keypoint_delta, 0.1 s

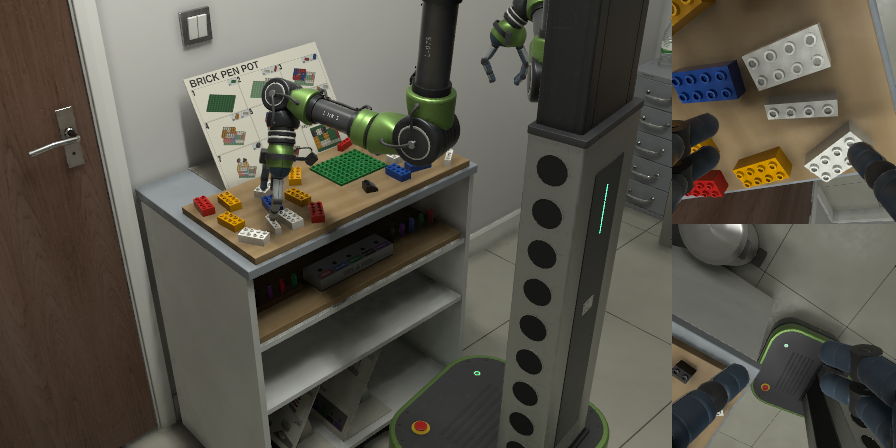R 419 726 1935, 0 100 0, 98 0 -20, 46, tips 0 -32 145, 12 31 147, -12 31 147. L -174 834 1511, -24 96 16, 15 20 -97, 84, tips 0 51 146, 12 -50 147, -12 -50 146. Base. Camera 930, -2 51 86, 100 3 0

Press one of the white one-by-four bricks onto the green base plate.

R500500500495500501504500499t500500500i500501500m500501500 L512507493523511533429470488t500500500i500500500m500500500 B500500500
